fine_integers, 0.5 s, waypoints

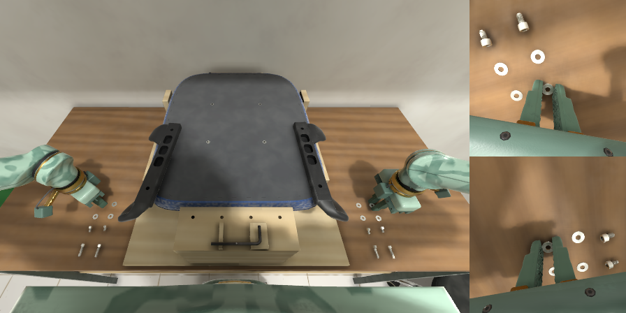R 361 -433 814, 0 -1 -100, -100 1 0, 14. L 369 422 812, 0 0 -100, 51 86 0, 15. Base. Head 0 54. Camera 131 0 1387, 58 0 -81, 0 -100 0
36112,-43289,81385,22094,-22255,126,1383,36875,42173,81205,-8326,-30260,-45,1470,0,0,0,12,9482

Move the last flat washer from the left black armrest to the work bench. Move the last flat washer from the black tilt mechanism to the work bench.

36262,-43279,81297,22106,-22301,30,24,36915,42174,81068,-8325,-30256,-56,0,13,-17,-1,10,9482
